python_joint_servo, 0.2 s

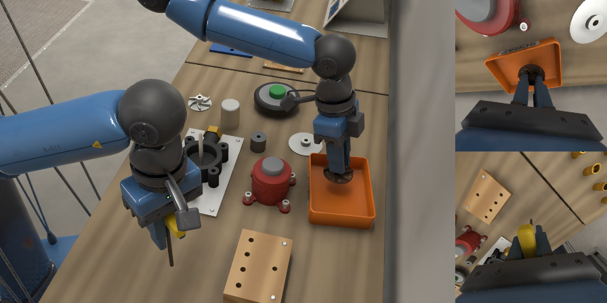R joints -12 10 103 0 -113 -137, 476 -128 159, 0 0 -100, -52 -86 0, 22. L joints -1 34 51 3 -70 -12, 678 190 79, 24 -5 -97, 21 98 0, 16. Torso joints 831. Base. Camera 692 -474 711, -25 67 -70, 93 36 2
right.servo_j([-0.217, 0.168, 1.799, 0.000, -1.966, -2.383])
right.gripper.move(0.022)
left.servo_j([-0.025, 0.585, 0.888, 0.050, -1.228, -0.201])
left.gripper.move(0.016)
torso.move(0.831)
base.move(0.000, 0.000, 0.000)

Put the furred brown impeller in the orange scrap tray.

right.gripper.move(0.000)
left.servo_j([-0.025, 0.595, 0.846, 0.051, -1.196, -0.203])
left.gripper.move(0.000)
